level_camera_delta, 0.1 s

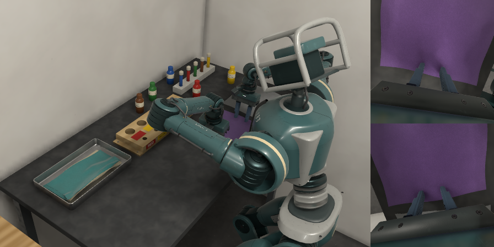R 282 1016 1473, -11 98 -17, -82 1 57, 40. L 156 1016 1300, 12 98 18, 82 0 -57, 38. Base. Camera 1031, 2 58 81, 100 -4 0

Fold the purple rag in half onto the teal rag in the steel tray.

R499503500500500500501 L500503500500500500500 B500500500
